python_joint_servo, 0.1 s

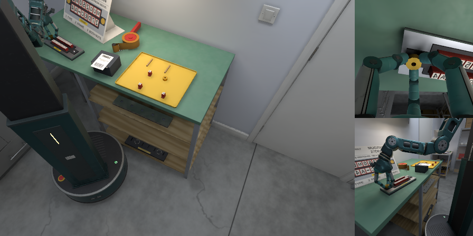R joints 7 19 82 18 -65 152, 550 -29 942, -1 0 -100, -95 -32 1, 22, tips 0 -19 151, 16 9 151, -16 10 152. Torso joints 836. Base. Camera -836 -336 1836, 52 -22 -82, -33 -94 5
arm.servo_j([0.127, 0.335, 1.423, 0.310, -1.142, 2.655])
arm.gripper.move(0.022)
arm.move_thumb(0.000, -0.019, 0.151)
arm.move_index(0.016, 0.009, 0.151)
arm.move_middle(-0.016, 0.010, 0.152)
torso.move(0.836)
base.move(0.000, 0.000, 0.000)

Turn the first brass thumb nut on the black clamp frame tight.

arm.servo_j([0.088, 0.311, 1.458, 0.135, -1.078, 2.938])
arm.gripper.move(0.007)
arm.move_thumb(0.000, -0.008, 0.145)
arm.move_index(0.001, 0.001, 0.142)
arm.move_middle(0.001, -0.001, 0.141)
